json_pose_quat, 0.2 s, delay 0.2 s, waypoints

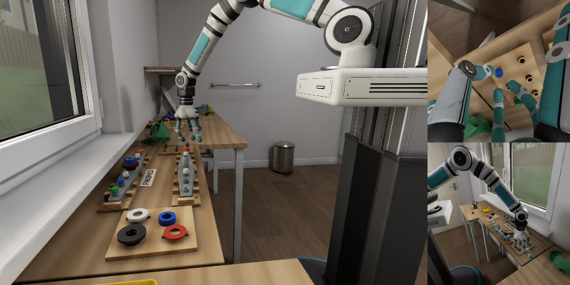R 588 -265 58, 0 1 -100, 94 34 0, 33, tips 0 -25 147, 111 -36 131, 14 20 146, -15 20 146, -113 -37 129. Base. Camera 381 732 300, 8 -96 -25, -100 -9 0
{"arm": {"position": [0.588, -0.265, 0.058], "rotation": [0.001, -0.573, -0.820, -0.003], "gripper": 0.033, "thumb": [0.000, -0.025, 0.147], "index": [0.111, -0.036, 0.131], "middle": [0.014, 0.020, 0.146], "ring": [-0.015, 0.020, 0.146], "little": [-0.113, -0.037, 0.129]}, "base": [0.000, 0.000, 0.000]}

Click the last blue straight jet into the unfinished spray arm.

{"arm": {"position": [0.588, -0.264, 0.057], "rotation": [0.001, -0.573, -0.820, -0.002], "gripper": 0.031, "thumb": [0.000, -0.023, 0.147], "index": [0.113, -0.037, 0.128], "ring": [-0.014, 0.019, 0.146], "little": [-0.112, -0.037, 0.129]}, "base": [0.000, 0.001, 0.000]}
